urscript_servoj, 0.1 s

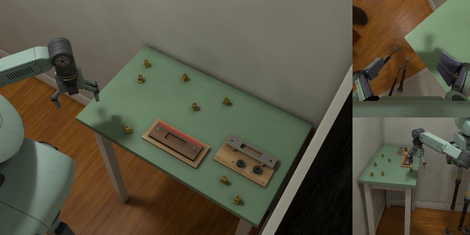R joints -86 110 61 129 58 99 -92, 530 82 130, 0 3 -100, 66 -75 -2, 120. Torso joints 609. Base. Camera -70 -556 1195, 52 23 -83, 38 -92 -2
servoj([-1.4973, 1.9212, 1.0703, 2.2467, 1.0038, 1.7301, -1.6009])
rq_move(0)
set_torso([0.609])
set_base([0.000, 0.000, 0.0000])

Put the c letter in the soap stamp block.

servoj([-1.4958, 1.9218, 1.0719, 2.2460, 1.0043, 1.7297, -1.6013])
set_base([0.009, 0.004, -0.1086])
